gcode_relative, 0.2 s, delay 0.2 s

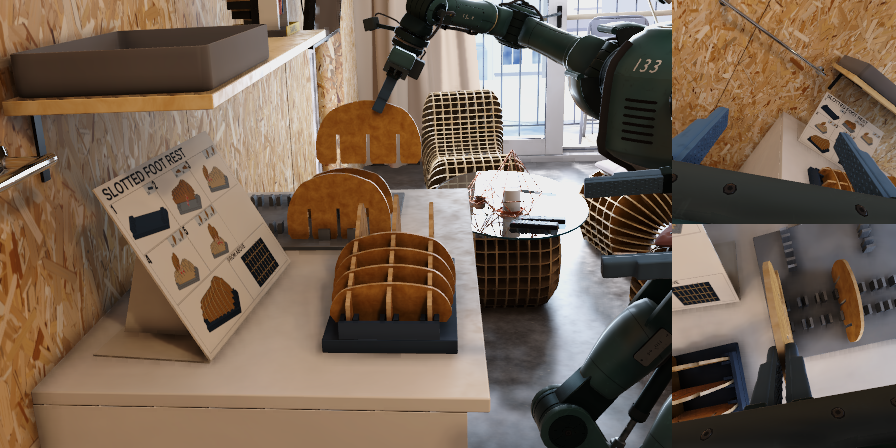R 473 -344 285, 45 -11 -89, -20 -98 2, 6. L 354 508 298, 97 -23 -7, -19 -92 35, 110. Base. Camera 646 1229 546, -4 -95 -30, -100 6 -5

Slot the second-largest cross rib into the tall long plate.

T1 G91 G1 X-1.7 Y47.2 Z4.8 A0.2 B0.2 C0.2 S0.5
